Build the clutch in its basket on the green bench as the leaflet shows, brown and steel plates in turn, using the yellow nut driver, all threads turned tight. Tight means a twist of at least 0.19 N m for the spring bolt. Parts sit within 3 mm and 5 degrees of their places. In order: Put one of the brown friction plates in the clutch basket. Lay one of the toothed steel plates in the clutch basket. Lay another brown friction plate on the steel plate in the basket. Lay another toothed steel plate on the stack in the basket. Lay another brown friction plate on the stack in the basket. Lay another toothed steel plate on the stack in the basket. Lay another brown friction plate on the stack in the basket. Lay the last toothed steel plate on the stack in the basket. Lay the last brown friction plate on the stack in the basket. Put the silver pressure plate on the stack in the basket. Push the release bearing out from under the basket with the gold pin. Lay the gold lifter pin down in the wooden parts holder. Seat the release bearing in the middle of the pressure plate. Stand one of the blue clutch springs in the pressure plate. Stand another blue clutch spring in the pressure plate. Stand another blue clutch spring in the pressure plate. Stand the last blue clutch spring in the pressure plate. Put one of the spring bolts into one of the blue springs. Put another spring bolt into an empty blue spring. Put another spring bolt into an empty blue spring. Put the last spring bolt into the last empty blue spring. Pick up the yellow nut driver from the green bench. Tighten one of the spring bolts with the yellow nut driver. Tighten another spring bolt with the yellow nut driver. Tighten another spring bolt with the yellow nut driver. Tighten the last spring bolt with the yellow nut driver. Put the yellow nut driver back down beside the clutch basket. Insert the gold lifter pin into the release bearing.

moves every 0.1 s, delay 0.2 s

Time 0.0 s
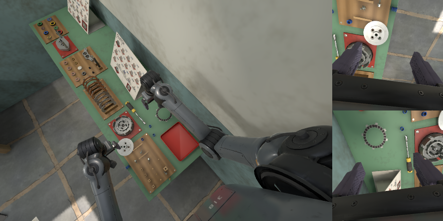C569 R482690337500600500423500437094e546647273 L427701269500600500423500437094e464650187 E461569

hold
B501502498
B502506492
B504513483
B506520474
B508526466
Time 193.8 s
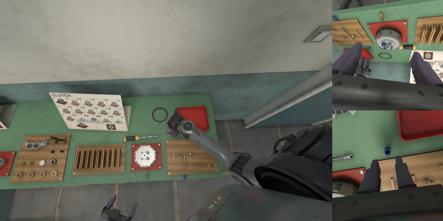C568 R510737307500600499600500505030e573650250 L451700217519583552405502532093e445614111 E461569

R499527500
R499531500501500500500
R499528500
R500521500
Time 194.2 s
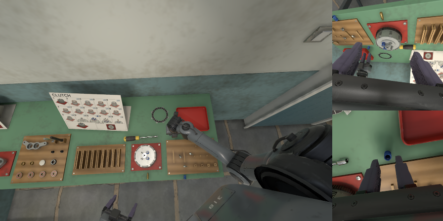C568 R509748307500600500600500505030e570650255 L451700217519583552405502532093e445614111 E461569

R500513500
R500508500
R500504500
hold
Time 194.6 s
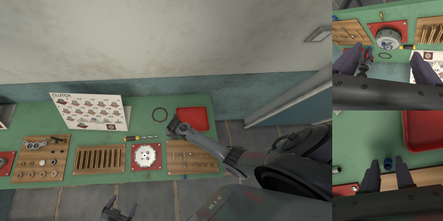C568 R510755307500600500600500505030e567650258 L451700217519583552405502532093e445614111 E461569

hold
R500500500500500500469
hold
hold
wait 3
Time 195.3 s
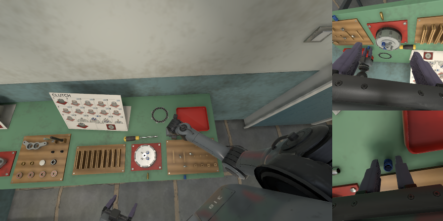C568 R509756307500600500600500505019e567650258 L451700217519583552405502532093e445614111 E461569

hold
hold
R500490500
R499478499e508500488
R495466497501499502500e512500481
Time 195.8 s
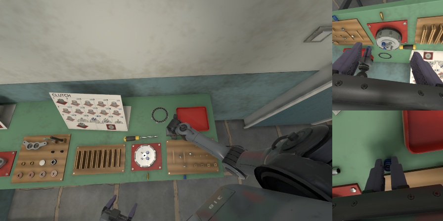C568 R509754307500600500600500505016e568650258 L451700217519583552405502532093e445614111 E461569

R488458493503497506500
R474456487506493510500
R461457481508489512500
R451461475508484510500e510498499
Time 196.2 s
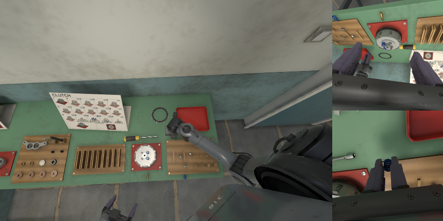C568 R504737304491599505599508511016e575649249 L451700217520583552405502532093e445614111 E461569

R448468471507480506500
R445477467504476499500
R446485465501474493500
R446494465498472488500
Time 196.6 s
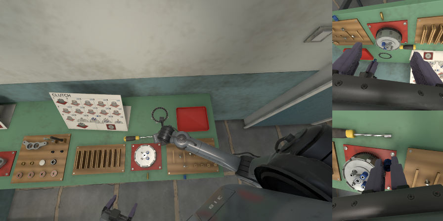C568 R482723291481598510591514540016e575649254 L451700217519583552405502532093e445614111 E461569

R452502466496473486500
R465510475496479488500
R481517486496487492500
R494518494
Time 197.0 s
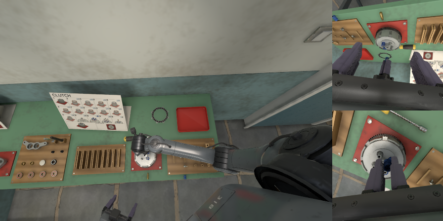C568 R461723278497600502570501571016e550649261 L451700217519583552405502532093e445614111 E461569

R499514498
R500508500
hold
hold
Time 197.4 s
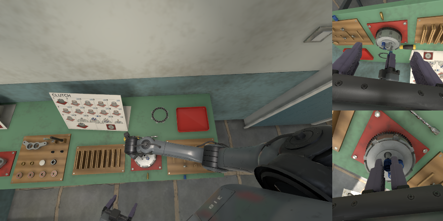C568 R460729276500600500567500574016e545647262 L451700217519583552405502532093e445614111 E461569

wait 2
R500501499
R500503499
R500504500e499500497
R500504500
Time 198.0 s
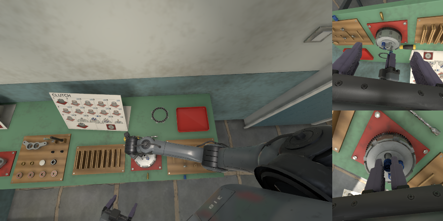C568 R460730276500600500567500574016e545647262 L451700217519583552405502532093e445614111 E461569

R501505499
R501506500
R500505501
R500505500500499500500
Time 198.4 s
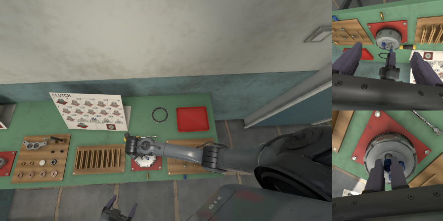C568 R460732276500600500567500574016e544647261 L451700217519583552405502532093e445614111 E461569

R500505500
R500506500
R500505500
R500505500
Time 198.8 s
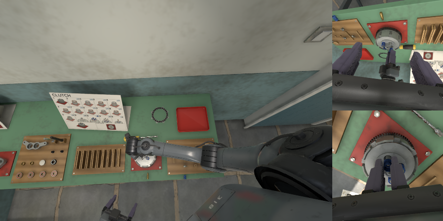C568 R460734276500600500566500575016e543647262 L451700217519583552405502532093e445614111 E461569

R500505500
R500505500
R500505500
R500505500
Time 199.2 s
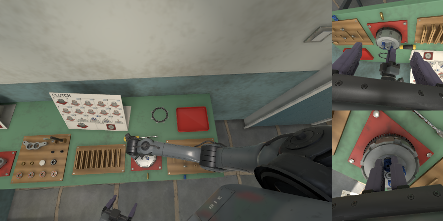C568 R460736276500600500567500575016e542647262 L451700217519583552405502532093e445614111 E461569

R500504500
R500500500
hold
hold
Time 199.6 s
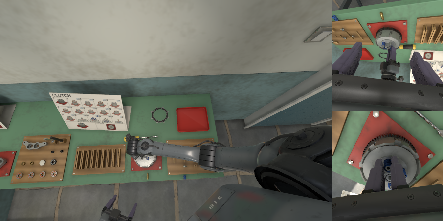C568 R460738276500600500567500575016e542646263 L451700217519583552405502532093e445614111 E461569

hold
hold
hold
R500500500500500500510
R500500500500500500506
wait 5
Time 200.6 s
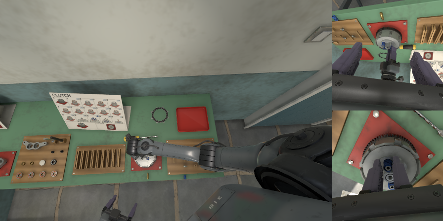C568 R460738276500600500567500575022e542647263 L451700217519583552405502532093e445614111 E461569

R500494500
R500485499
R501475499500501500500
R502467499501503500500
R505468497502508500500
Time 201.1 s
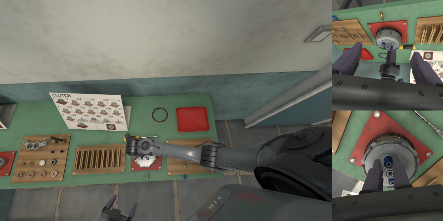C568 R460731276499600500567500574022e545647262 L451700217519583552405502532093e445614111 E461569

R509476494504514500517
R515487490506522501500
R520495488507529502500
R522500487508532503500
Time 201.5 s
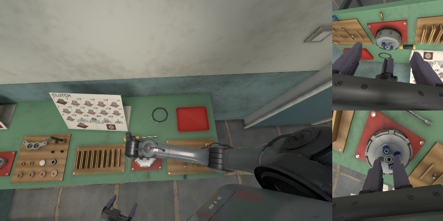C568 R464720273499600506581497558022e553649261 L451700217519583552405502532093e445614111 E461569

R522501487508533504500
R523502487507534505500
R523502487506533506500
R523503486505533507500
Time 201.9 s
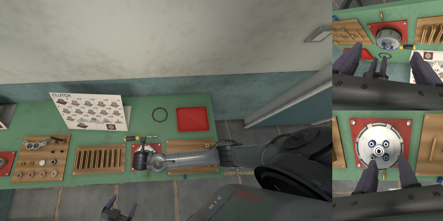C568 R474721268499598518599499512039e562649267 L451700217519583552405502532093e445614111 E461569

R524503486504533507500e508499506
R524503487503533508500
R523503487502533508500
R524504488501533508500
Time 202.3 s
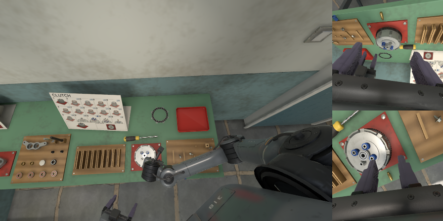C568 R484722261498597525592511462039e566648271 L451700217519583552405502532093e445614111 E461569

R524504488501533508500
R524504487500533509500
R524504487499533509500
R525505486498533508500e517502478
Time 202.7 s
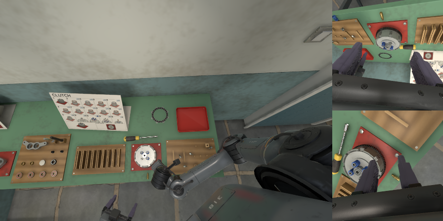C568 R494723256498596526559522423039e570648270 L451700217519583552405502532093e445614111 E461569

R525506487498533508500
R525506487497533507500
R525506489495533507500
R525507489494533507500
